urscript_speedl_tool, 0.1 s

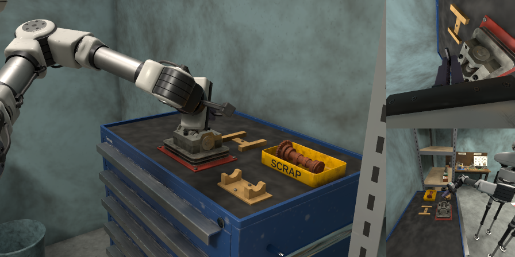R 40 273 906, 34 48 80, -12 87 -47, 5. Base. Camera 1357, 0 32 95, 100 1 0

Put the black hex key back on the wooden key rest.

speedl(in_tool([0.013, -0.037, 0.042, -0.17, 0.01, -0.64]), a=5)
rq_move(255)
set_base([0.000, 0.000, 0.00])
